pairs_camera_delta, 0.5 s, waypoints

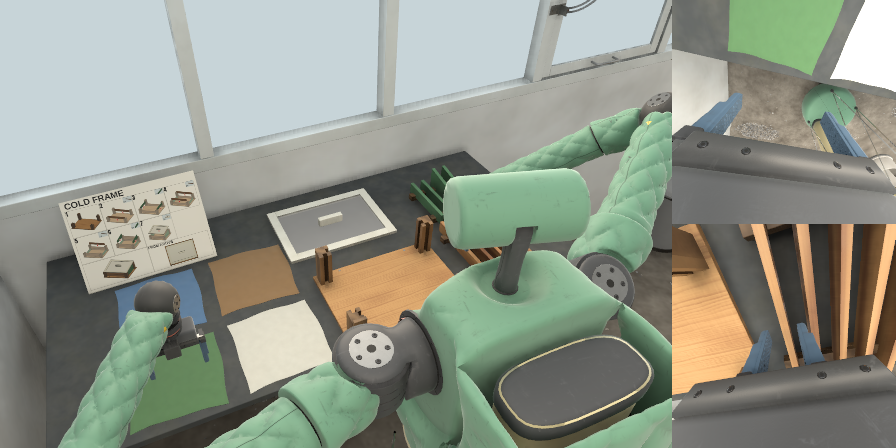R 441 68 1712, 3 77 64, 92 -26 28, 37. L -357 320 1205, 2 77 63, 92 -26 28, 110. Base. Camera 1235, -3 -77 -63

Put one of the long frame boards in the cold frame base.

R: position x=-3 y=+33 z=+40 rotation rx=+0.0 ry=-0.3 rz=-0.4 | L: position x=+0 y=+0 z=+0 rotation rx=+0.0 ry=+0.0 rz=+0.0 | base forward=+0 left=+0 turn_left=+0.0
